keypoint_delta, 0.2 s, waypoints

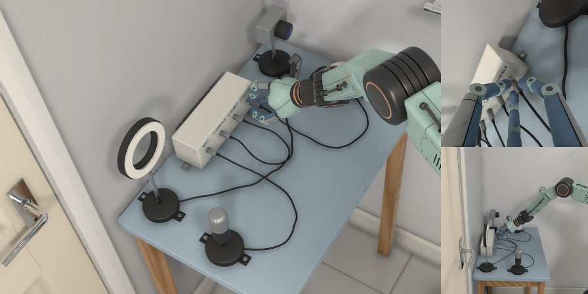R -72 1329 1131, -66 61 43, 52 79 -33, 15, tips 0 -15 146, 14 7 146, -14 7 146. Base. Camera 1380, -10 79 60, 99 12 0

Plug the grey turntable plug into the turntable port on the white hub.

R510517493487466511487484511t500497501i502502501m497503501 B500500500
